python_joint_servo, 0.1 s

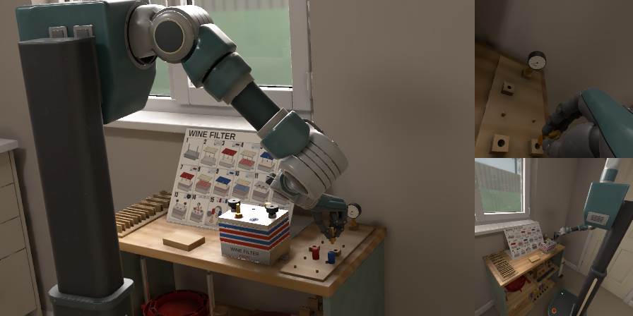R joints -1 46 -34 96 -14 -57 89, 457 -336 70, 15 -10 -98, 81 -56 18, 3, tips 15 39 124, 24 55 125, 6 58 126, -10 41 58, -21 40 52. Torso joints 876. Base. Camera -971 -699 701, 89 38 -27, 37 -93 -7
arm.servo_j([-0.022, 0.803, -0.599, 1.670, -0.237, -0.995, 1.551])
arm.gripper.move(0.003)
arm.move_thumb(0.015, 0.039, 0.124)
arm.move_index(0.024, 0.055, 0.125)
arm.move_middle(0.006, 0.058, 0.126)
arm.move_ring(-0.010, 0.041, 0.058)
arm.move_little(-0.021, 0.040, 0.052)
torso.move(0.876)
base.move(0.000, 0.000, 0.000)

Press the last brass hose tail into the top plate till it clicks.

arm.servo_j([-0.059, 0.883, -0.601, 1.868, -0.189, -1.044, 1.476])
arm.gripper.move(0.000)
arm.move_thumb(0.016, 0.046, 0.122)
arm.move_index(0.023, 0.050, 0.123)
arm.move_middle(0.006, 0.051, 0.123)
arm.move_ring(-0.010, 0.042, 0.056)
